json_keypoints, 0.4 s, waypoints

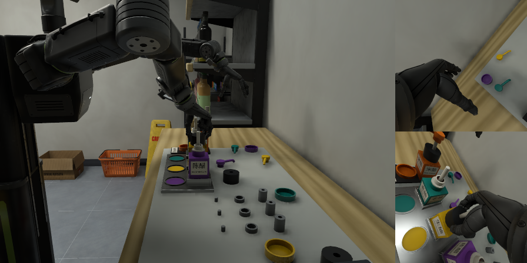R 462 -109 991, -1 0 -100, 93 36 -1, 40, tips 13 13 104, 20 65 105, 5 66 105, -8 36 47, -18 35 43. L 662 130 1092, 1 0 -100, -92 40 -1, 81, tips 13 10 103, 18 -89 104, 3 -90 105, -11 -90 102, -24 -88 86. Base. Camera 275 -942 1217, 21 95 -24, 98 -22 0
{"right": {"points": [462.6, -108.2, 1111.2, 433.6, -119.4, 991.4, 489.5, -97.7, 990.9], "thumb": [12.8, 13.2, 104.5], "index": [20.4, 65.4, 105.2], "middle": [5.0, 66.1, 105.3], "ring": [-8.3, 35.9, 47.4], "little": [-18.4, 34.9, 42.8]}, "left": {"points": [660.8, 130.0, 1212.3, 615.3, 150.1, 1092.0, 707.7, 110.3, 1092.6], "thumb": [12.7, 10.3, 103.3], "index": [17.7, -89.0, 104.3], "middle": [3.3, -89.5, 105.2], "ring": [-10.5, -90.1, 102.1], "little": [-23.6, -87.9, 85.7]}, "base": [0.0, 0.0, 0.000]}

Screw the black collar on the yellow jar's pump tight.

{"right": {"points": [462.8, -108.1, 1110.7, 440.1, -104.9, 990.8, 484.2, -111.1, 990.6], "thumb": [15.0, 38.9, 98.4], "index": [18.9, 52.2, 103.0], "middle": [4.4, 52.7, 101.1], "ring": [-8.4, 35.1, 48.0], "little": [-18.1, 35.0, 42.8]}, "left": {"points": [661.1, 130.1, 1212.0, 615.6, 150.2, 1091.8, 708.0, 110.4, 1092.2]}, "base": [0.0, 0.1, 0.000]}
